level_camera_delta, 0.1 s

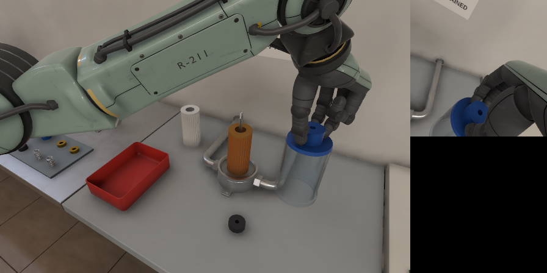R 183 255 363, 0 100 1, 82 0 57, 32, tips 20 30 148, 31 81 150, 8 81 149, -13 51 68. Camera 504, -1 59 81, 100 2 0

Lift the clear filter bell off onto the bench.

R499547501500506500485t503530490i498485496m500486495r500499500
